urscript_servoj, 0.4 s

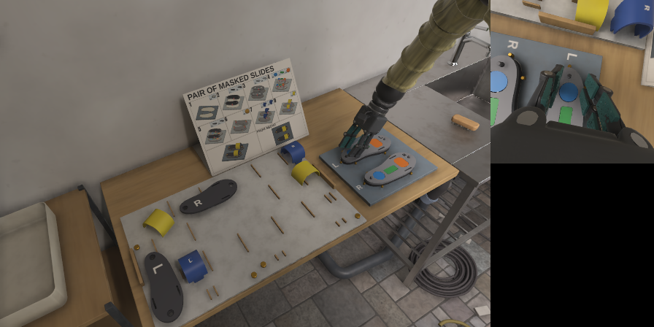R joints 155 41 -54 103 35 -46 -139, 446 -750 64, 31 34 -89, 73 -68 0, 41. Torso joints 651. Base. Camera 392 133 853, 33 -62 -71, -91 -41 -7
servoj([2.7099, 0.7188, -0.9364, 1.7983, 0.6162, -0.8035, -2.4259])
rq_move(161)
set_torso([0.651])
set_base([0.000, 0.000, 0.0000])

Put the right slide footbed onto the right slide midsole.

servoj([2.7168, 0.6421, -0.9173, 1.8332, 0.6312, -0.8147, -2.3902])
set_torso([0.652])
set_base([0.000, 0.000, -0.0001])
